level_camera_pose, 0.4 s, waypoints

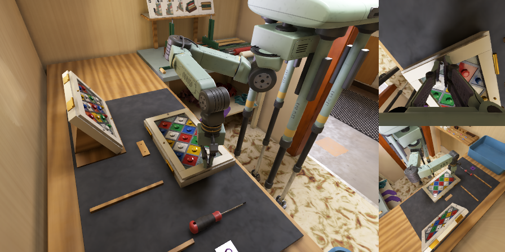R 80 553 517, 1 100 -1, -100 1 -4, 7. Base. Camera 622, 2 61 79, 100 -3 0
R520638379501600499400501496007 B500500500

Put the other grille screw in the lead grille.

R521638379501600500438500579000
